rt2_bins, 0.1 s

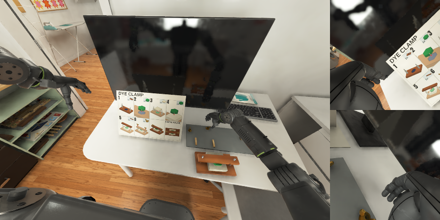R 625 -204 71, 0 0 -100, 90 44 0, 50, tips 13 8 104, 18 70 105, 3 70 105, -10 71 102, -23 72 92. L 403 401 382, 0 0 -100, -100 0 0, 81, tips 13 10 103, 18 -89 104, 3 -90 105, -11 -90 102, -24 -88 86. Base. Camera 132 15 663, 68 12 -72, 17 -99 0

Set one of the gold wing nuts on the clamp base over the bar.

0 128 128 122 128 128 128 124 128 130 128 128 126 128 128 126 128 128 124 128 128 123 128 128 128 128 128 128 128 0 128 128 128 128 128 128 128 128 128 128 128 128 128 128 128 128 128 128
